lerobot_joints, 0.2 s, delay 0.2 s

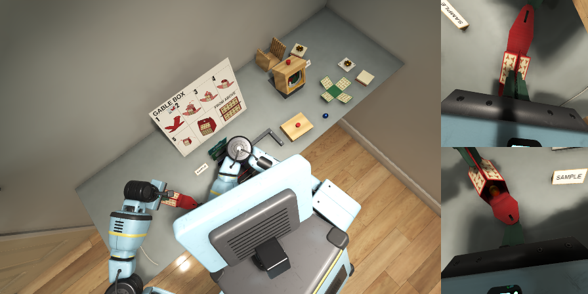R joints 129 -3 -103 120 50 -98 120, 424 70 837, 69 4 -72, 6 -100 0, 0. L joints 136 28 -98 85 111 -91 -98, 545 126 894, -16 -8 -98, -43 90 0, 3. Torso joints 303. Base. Camera 290 -23 1807, 23 -19 -95, -76 -65 -6
{"right_j1.pos": 129.0, "right_j2.pos": -2.5, "right_j3.pos": -102.7, "right_j4.pos": 119.6, "right_j5.pos": 49.9, "right_j6.pos": -98.4, "right_j7.pos": 120.1, "right_grip.pos": 0, "left_j1.pos": 135.9, "left_j2.pos": 27.7, "left_j3.pos": -97.8, "left_j4.pos": 84.6, "left_j5.pos": 111.3, "left_j6.pos": -90.6, "left_j7.pos": -98.4, "left_grip.pos": 3, "t1.pos": 302.6, "forward.pos": 0.0, "left.pos": 0.0, "turn_left.pos": 0.0}

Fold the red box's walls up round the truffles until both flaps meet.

{"right_j1.pos": 132.1, "right_j2.pos": -2.5, "right_j3.pos": -99.4, "right_j4.pos": 110.4, "right_j5.pos": 53.0, "right_j6.pos": -93.6, "right_j7.pos": 111.3, "right_grip.pos": 0, "left_j1.pos": 135.9, "left_j2.pos": 27.8, "left_j3.pos": -97.9, "left_j4.pos": 84.8, "left_j5.pos": 111.2, "left_j6.pos": -90.5, "left_j7.pos": -98.3, "left_grip.pos": 0, "t1.pos": 302.0, "forward.pos": -0.1, "left.pos": 0.1, "turn_left.pos": 0.0}
